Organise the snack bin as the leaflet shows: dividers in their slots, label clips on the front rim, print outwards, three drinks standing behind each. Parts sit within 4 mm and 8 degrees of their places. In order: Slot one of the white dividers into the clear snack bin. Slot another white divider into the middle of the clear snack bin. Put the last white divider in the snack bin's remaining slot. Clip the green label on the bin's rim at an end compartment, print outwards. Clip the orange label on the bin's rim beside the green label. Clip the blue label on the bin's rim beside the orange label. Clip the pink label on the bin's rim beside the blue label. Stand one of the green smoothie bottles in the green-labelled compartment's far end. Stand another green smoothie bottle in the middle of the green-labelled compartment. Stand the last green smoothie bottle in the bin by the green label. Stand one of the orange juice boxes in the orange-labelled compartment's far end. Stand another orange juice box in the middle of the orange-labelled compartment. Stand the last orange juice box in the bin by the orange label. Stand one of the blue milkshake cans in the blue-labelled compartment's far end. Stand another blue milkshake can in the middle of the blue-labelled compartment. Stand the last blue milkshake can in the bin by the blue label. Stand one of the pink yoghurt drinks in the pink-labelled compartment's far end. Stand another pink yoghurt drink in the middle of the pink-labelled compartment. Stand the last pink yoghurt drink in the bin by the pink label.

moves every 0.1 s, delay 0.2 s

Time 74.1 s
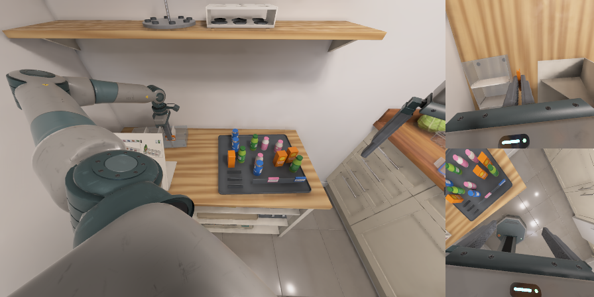C547 R597569296500600500571500429128e637505220 L420650409501600500507500400008e379548343 E545547

L427505511501499500500
L434509510501499500500
L451516507
L470519504
L486516502
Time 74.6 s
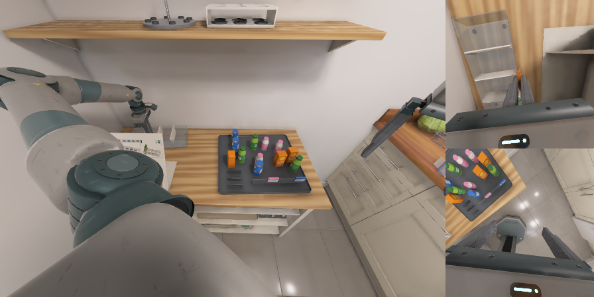C547 R597569296500600500571500429128e637505220 L389653414501600499508499400008e376546340 E545547

hold
hold
hold
hold
hold
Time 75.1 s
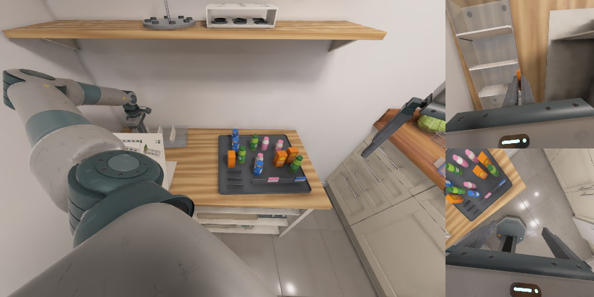C547 R597569296500600500571500429128e637505220 L384658415500600500508500400008e377548341 E545547

hold
hold
hold
L501498498
hold
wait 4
